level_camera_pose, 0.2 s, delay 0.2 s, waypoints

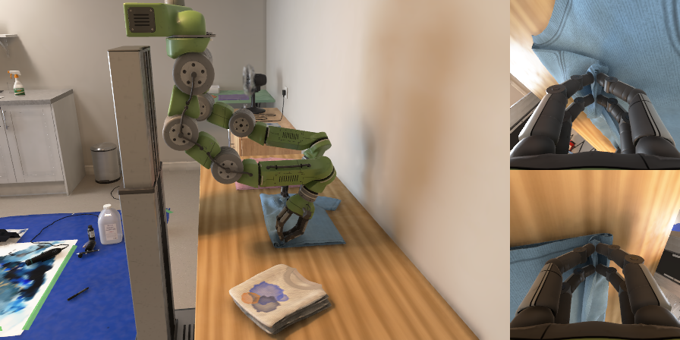R 93 657 1190, -47 88 -5, -88 -47 -10, 0, tips 19 -7 146, 18 9 148, -18 8 147, -18 -7 146. L 129 650 1483, -46 89 -5, 80 39 -45, 0, tips 20 8 146, 18 -8 147, -18 -6 147, -18 9 146. Base. Camera 688, 0 34 94, 100 1 0
R523664548453588495412453490000t500500500i500500500m500500500r500500500 L532663621454589495580539455000t500500500i500500500m500500500r500500500 B500500500

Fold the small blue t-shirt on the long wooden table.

R521663547454589495412454490000t500535475i500451458m500451458r500546462 L527659620453588495580540455000t499466477i500548459m500547459r500454463
